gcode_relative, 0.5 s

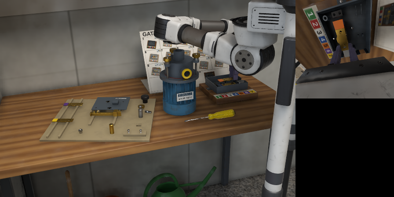R 409 -422 84, 0 0 -100, 69 -72 0, 23. Base. Camera 10 1050 663, 46 -79 -41, -88 -48 -5

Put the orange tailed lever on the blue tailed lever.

G91 G1 X0.3 Y0.1 Z-7.2 A0.2 B-0.5 C0.0 S0.3
